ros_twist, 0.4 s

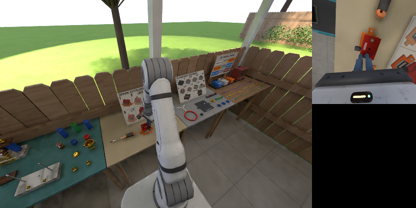R 507 -100 90, -1 0 -100, 95 32 -1, 8. Base. Camera -1 110 768, 67 -36 -65, -47 -88 0

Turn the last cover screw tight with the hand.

twist: {linear: {x: 0.003, y: 0.000, z: 0.000}, angular: {x: -0.02, y: 0.02, z: -2.24}}
gripper: {position: 0.000}
cmd_vel: {linear: {x: 0.000, y: 0.000}, angular: {z: 0.000}}
